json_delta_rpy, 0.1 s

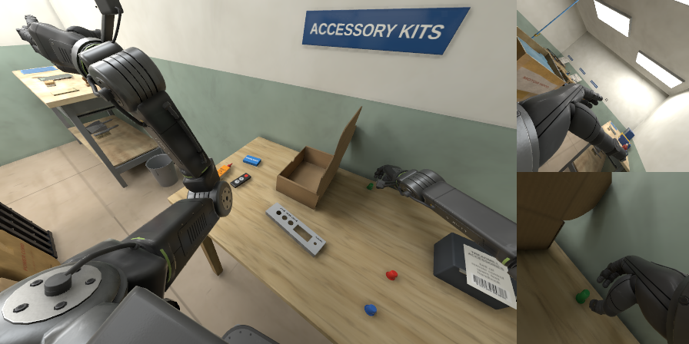R 735 -194 852, 33 8 -94, 94 11 33, 30, tips 13 18 104, 20 60 105, 5 60 105, -9 34 55, -18 33 50. L 363 505 1297, 70 70 14, 72 -68 -17, 81, tips 13 10 103, 18 -89 104, 3 -89 105, -11 -90 102, -24 -88 86. Base. Head 24 42. Camera 131 34 1313, 68 30 -67, 41 -91 0

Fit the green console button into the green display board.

{"right": {"position": {"x": 1.3, "y": 2.1, "z": -3.0}}}
